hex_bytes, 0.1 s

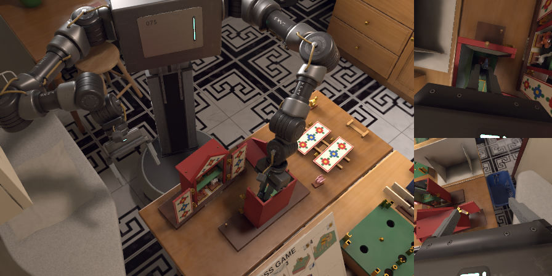R -217 973 572, 41 71 -58, -81 0 -58, 110. L 178 1142 579, -18 95 -26, -60 11 79, 15. Base. Camera 1314, -1 82 58, 100 1 0

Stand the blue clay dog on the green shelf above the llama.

800800800800800800000800800800800800800E9F800800800
